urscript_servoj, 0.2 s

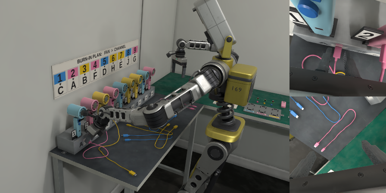R joints 96 73 -93 107 93 -92 -23, 405 -358 226, 0 0 -100, 83 -55 0, 110. L joints 45 63 -62 80 62 -45 22, 541 438 52, 51 2 -86, 4 -100 0, 29. Torso joints 460. Base. Camera -254 1376 808, 43 -82 -39, -87 -49 6
servoj([1.6779, 1.2769, -1.6261, 1.8651, 1.6178, -1.6073, -0.3998]) # right
rq_move(0) # right
servoj([0.7907, 1.1073, -1.0783, 1.3910, 1.0904, -0.7902, 0.3802]) # left
rq_move(188) # left
set_torso([0.460])
set_base([0.000, 0.000, 0.0000])

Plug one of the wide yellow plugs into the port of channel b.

servoj([0.7789, 1.1779, -1.0637, 1.5078, 1.0557, -0.8345, 0.4930]) # left
set_base([0.000, 0.000, -0.0004])
